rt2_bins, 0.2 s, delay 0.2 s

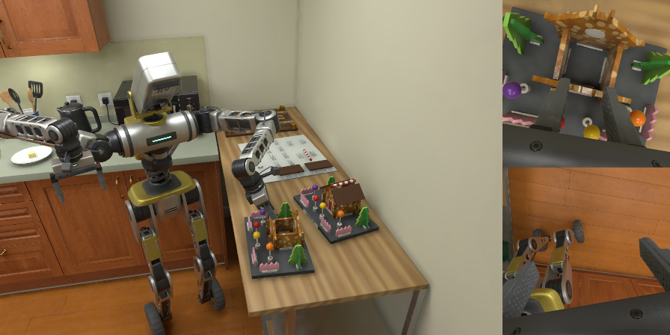R 288 -319 301, 0 0 -100, 0 -100 0, 110. L 536 223 152, 17 40 -90, 92 -40 -1, 36. Base. Camera 1355 -323 914, -75 43 -51, 51 86 -3

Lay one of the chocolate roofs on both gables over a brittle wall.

0 128 128 128 128 128 128 0 128 128 135 128 128 128 171 128 128 128
